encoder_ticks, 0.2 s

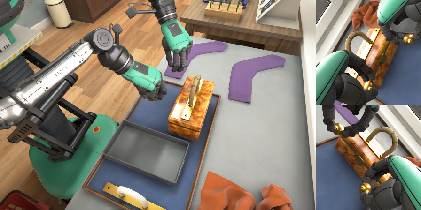R joints 62 25 -72 101 28 -76 58, 516 21 842, 1 1 -100, 97 23 1, 16, tips 14 32 124, 24 64 125, 5 63 125, -10 42 56, -22 41 51. L joints 50 43 -45 97 61 -64 -6, 558 147 866, 2 1 -100, -73 68 -1, 16, tips 15 -31 124, 23 -59 125, 7 -64 125, -10 -42 60, -22 -41 54. Torso joints 245. Camera 662 -340 1270, -20 60 -78, 96 29 -3
2753,2327,1226,3196,2366,1186,2712,16,14,32,124,24,64,125,5,63,125,-10,42,56,-22,41,51,2617,2538,1537,3155,2742,1318,1979,16,15,-31,124,23,-59,125,7,-64,125,-10,-42,60,-22,-41,54,245

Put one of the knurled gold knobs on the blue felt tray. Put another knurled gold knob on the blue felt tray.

2709,2317,1199,3157,2322,1242,2718,2,15,50,118,22,55,122,6,54,121,-11,43,56,-21,41,51,2573,2568,1527,3193,2758,1348,1909,1,15,-33,123,23,-59,125,7,-60,124,-10,-41,61,-22,-40,56,245
